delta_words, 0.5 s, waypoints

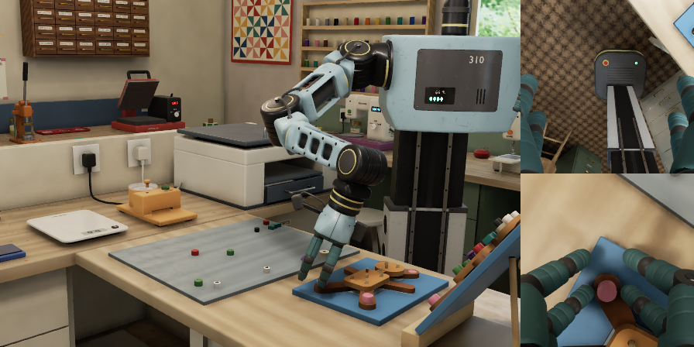R 108 410 1069, -33 94 8, 23 0 97, 25, tips 18 -21 132, 19 21 131, -19 20 131, -19 -20 131. L 568 106 1172, 0 100 0, -100 0 3, 112, tips 19 66 131, 19 -66 131, -19 -66 131, -19 66 131. Base. Camera 455, 0 21 98, 100 -2 0

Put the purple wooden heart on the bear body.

R right 3 up 35 away 71 tipnear 5 cw 12 tipright 15 close 2t500501500i500499500m500500500r500500500 L right 0 B500500500
